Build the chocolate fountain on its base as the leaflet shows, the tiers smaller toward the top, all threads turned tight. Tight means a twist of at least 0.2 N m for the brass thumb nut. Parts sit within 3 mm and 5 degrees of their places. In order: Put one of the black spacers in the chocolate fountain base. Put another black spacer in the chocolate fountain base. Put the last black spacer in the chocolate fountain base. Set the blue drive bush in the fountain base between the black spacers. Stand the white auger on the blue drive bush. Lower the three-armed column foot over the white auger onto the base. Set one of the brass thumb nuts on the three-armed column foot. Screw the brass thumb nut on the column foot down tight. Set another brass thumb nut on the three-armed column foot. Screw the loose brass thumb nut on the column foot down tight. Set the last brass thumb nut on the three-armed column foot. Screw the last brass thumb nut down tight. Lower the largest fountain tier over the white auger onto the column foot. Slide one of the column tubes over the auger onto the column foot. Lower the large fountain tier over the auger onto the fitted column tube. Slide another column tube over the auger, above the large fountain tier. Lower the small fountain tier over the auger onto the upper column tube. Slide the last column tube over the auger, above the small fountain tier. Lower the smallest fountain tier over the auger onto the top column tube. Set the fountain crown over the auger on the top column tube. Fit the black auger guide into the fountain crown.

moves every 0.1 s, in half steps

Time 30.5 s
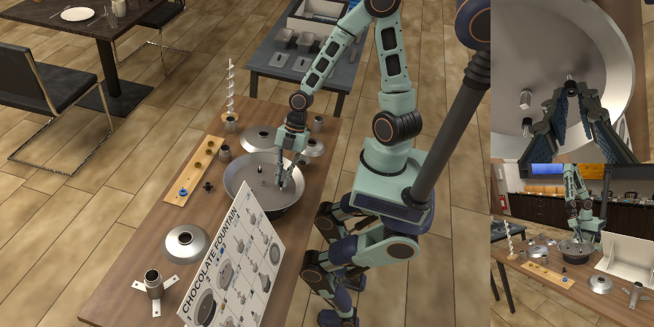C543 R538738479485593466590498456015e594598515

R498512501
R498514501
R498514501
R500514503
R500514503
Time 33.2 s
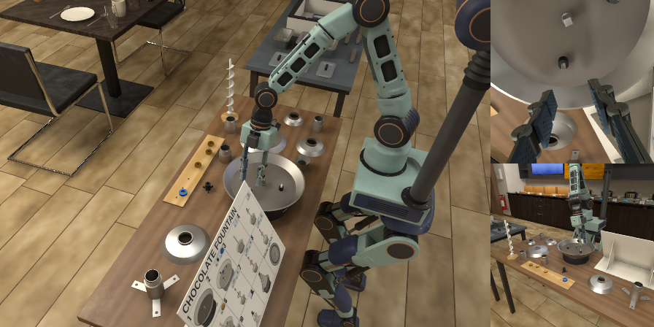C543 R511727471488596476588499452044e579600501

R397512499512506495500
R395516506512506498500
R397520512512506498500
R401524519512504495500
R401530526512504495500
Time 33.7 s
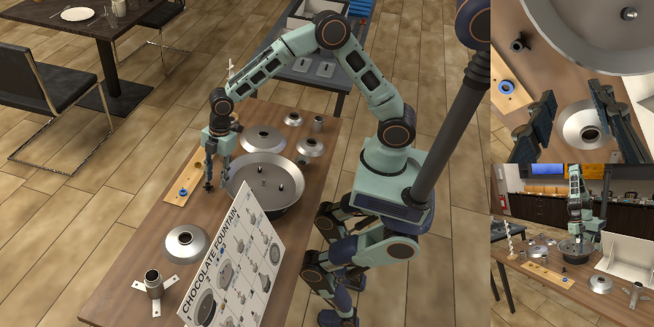C543 R480732474494599489585499447044e557615497

R407534532510506497500
R412538536510506497500
R416542540510504497500
R427546541509504498500
R443548535506502500500
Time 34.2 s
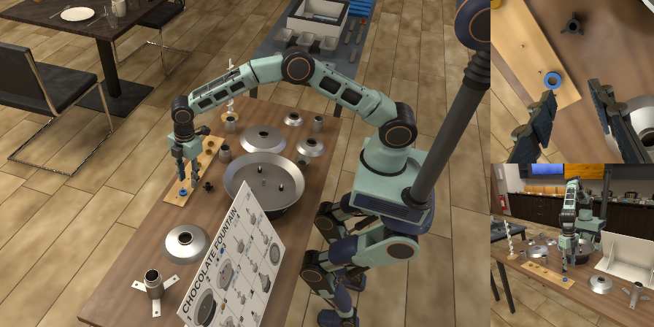C543 R457743484500600498582499443044e538640493

R462542527504502502500
R480532514
R491522508
hold
hold
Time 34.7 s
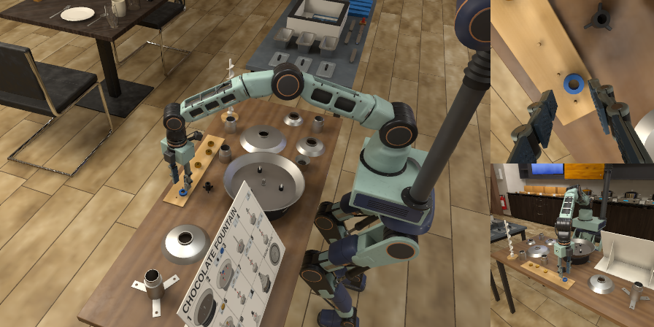C543 R452751488500600500582500442044e534650492

hold
hold
R499514498
R500530497
R500536497499498498500
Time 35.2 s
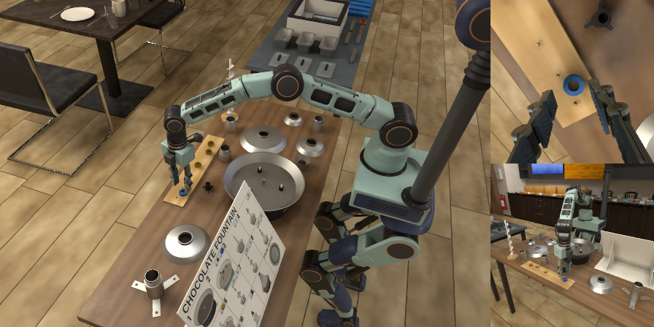C543 R452752488499600500582501442044e534651492

R502532499
R502528499500500500500
R501522502
R500512500
R500504500
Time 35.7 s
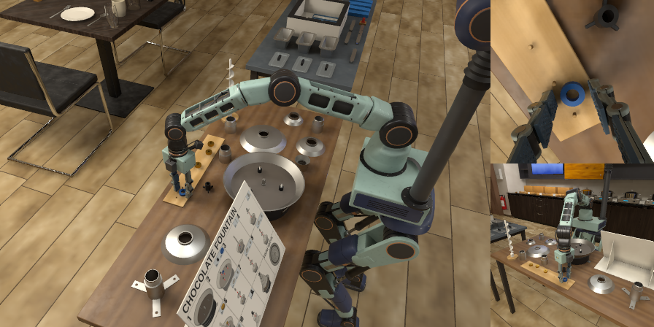C543 R452760487500600500582500443044e533656492

R500500500
hold
R500500500500500500483
hold
hold
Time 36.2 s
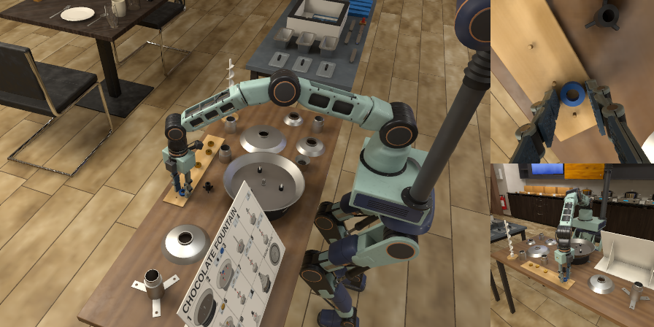C543 R452760487500600500582500443037e533655492

hold
R500496500
R500480500
R503462500500500500497
R514440501
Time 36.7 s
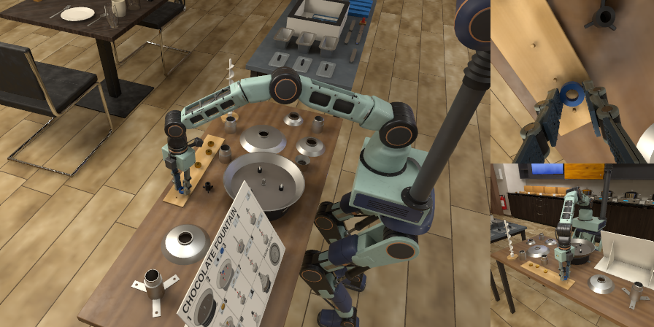C543 R452756487500600500582500443029e533652492

R528424499
R548420498
R568428497
R581440499
R587448497
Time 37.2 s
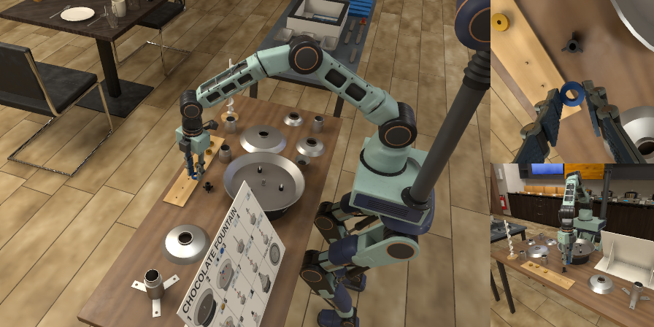C543 R467737487499600500582501443029e546627495

R592456497
R594464496
R597470496
R600476496
R601484498
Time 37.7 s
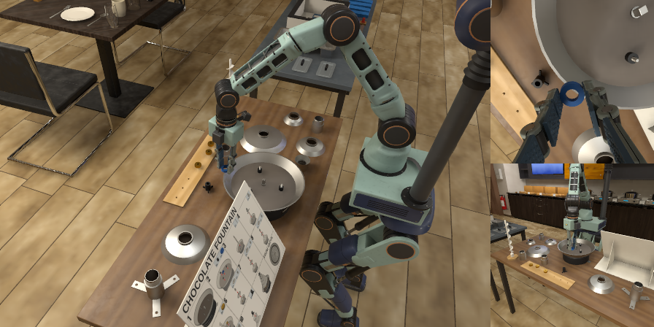C543 R493727486499600500582501443029e566607495

R600490496
R597500496
R594510496
R577522498
R557530499500498497500
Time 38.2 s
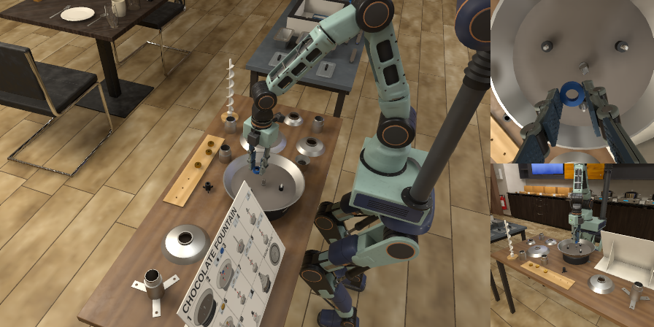C543 R519728485499600500582501443029e582597492

R531530500
R514524498
R506516498
hold
hold
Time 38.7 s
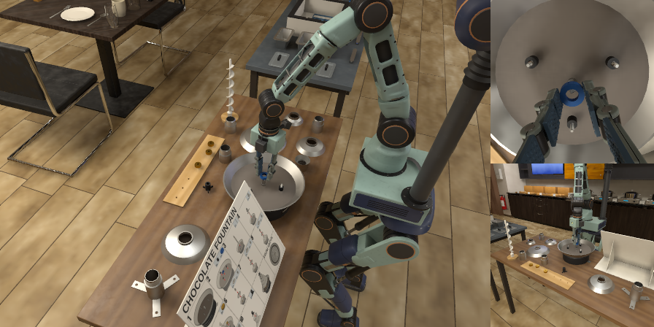C543 R523734484500600500583500444029e581597492

R498498501
hold
hold
R500510500
R500518500
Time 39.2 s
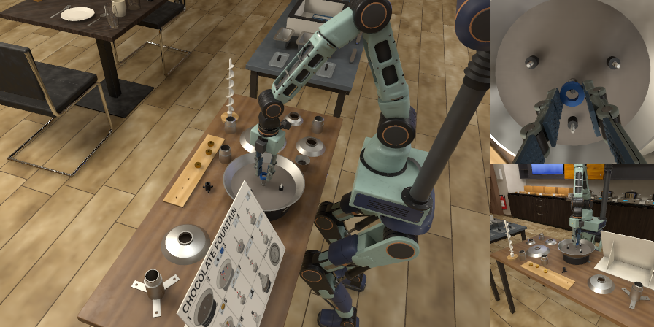C543 R523735484500600500583500444029e580598492

R500518500
R500516500
R500520500
R500526500
R500528500
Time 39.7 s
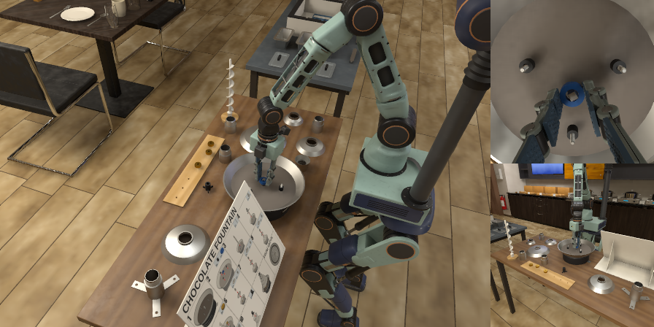C543 R523741484500600500583500444029e576600493

R500526500
R500514500
hold
hold
R500500500500500500511
hold
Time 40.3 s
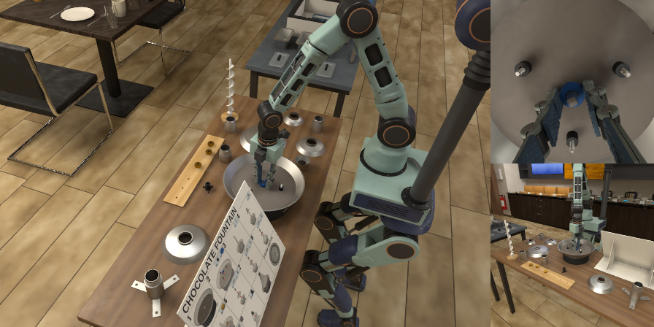C543 R523744484500600500583500444029e573602493

hold
hold
R500496500
R500480500
R498460504
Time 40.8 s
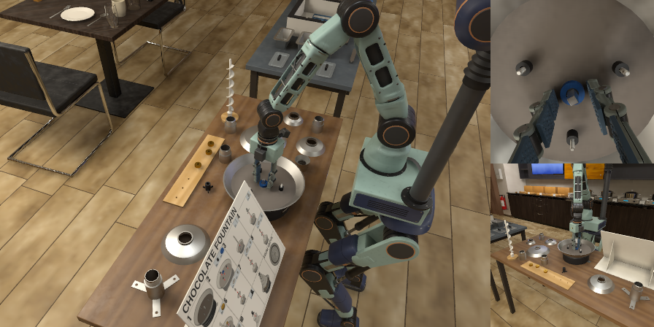C543 R523742484500600500583500444040e574601493

R494438521500498500500
R488424539502494499500
R484424558503488497500
R480432572503484497500
R478438582505480496500
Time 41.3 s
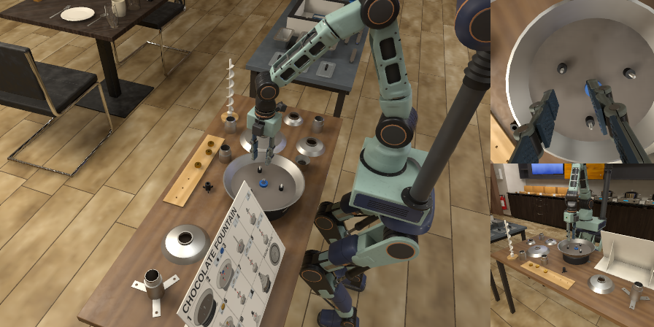C543 R520723496501600502587500450040e586595495

R478444588506478498500
R475448587506478498500
R474450590507478496500
R474454593509478498500
R474458593507478499500
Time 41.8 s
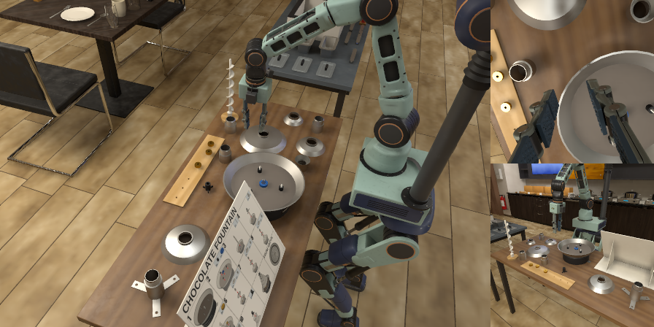C543 R514709519503600507595500468040e587596500

R476460592507478499500
R473460594507478499500
R473460594507478499500
R473464594507478499500
R474464596508478501500
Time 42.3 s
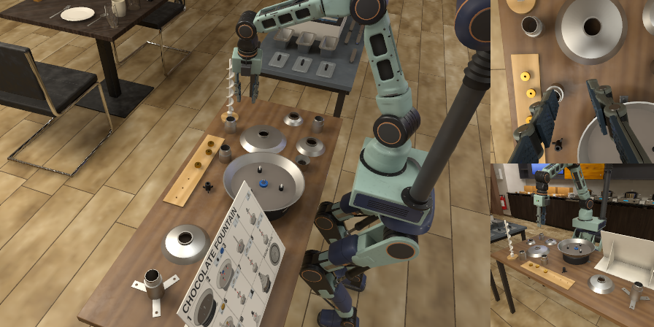C543 R507698545502599513599500489040e584600509

R474466596508478501500
R473466597508478501500
R473468597507478502500
R473468594507478502500
R473468597507478502500
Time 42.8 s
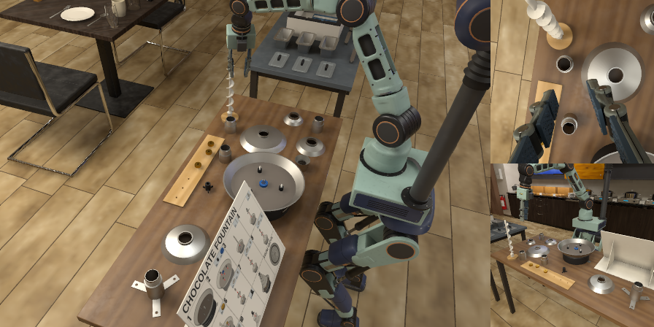C543 R500689571498598519600500510040e578607520

R471472596507480502500
R473474594507482502500
R475476582507488502500
R479482568504494502500
R485490550
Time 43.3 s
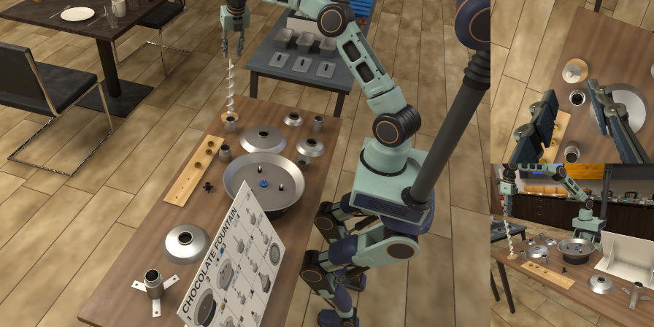C543 R493681597494597523597500526040e569622531

R490496532
R495498515
hold
hold
hold
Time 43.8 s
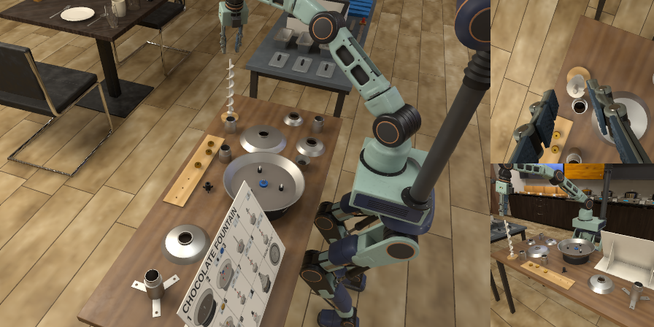C543 R492680602494597523597500526040e566628533

R500518500501498502490
R501536502
R503542503
R500540503
R498534504
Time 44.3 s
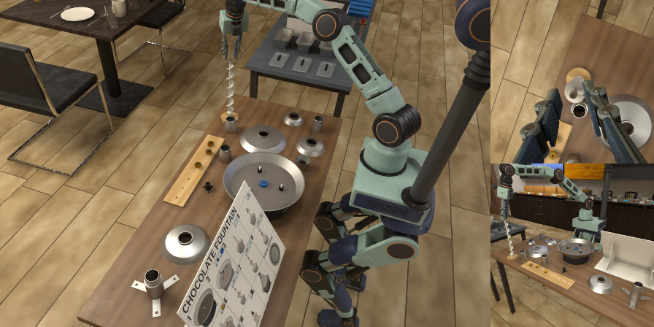C543 R492689602493597524596500527030e568626534

R500528503502500499500
R501516502
R500504500
hold
hold
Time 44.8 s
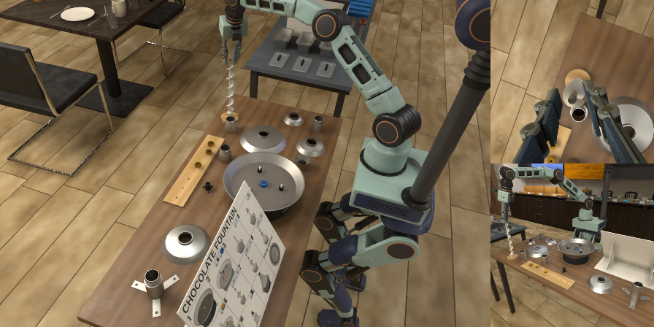C543 R492693603494597525596500527030e568626534

R499500498500500500477
hold
R500500500
hold
hold
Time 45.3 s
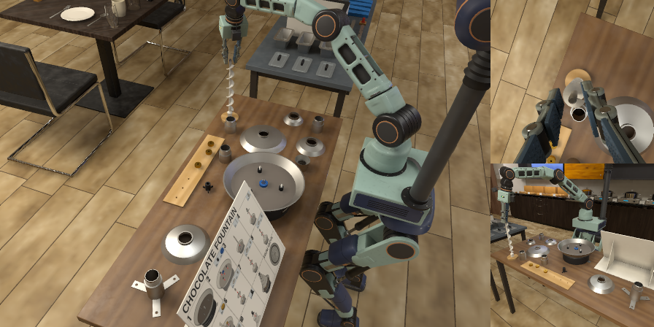C543 R492693603494597525596500527021e568626534

hold
hold
hold
hold
R500500500500500500497e509506513
R500500500500500500497e515510524
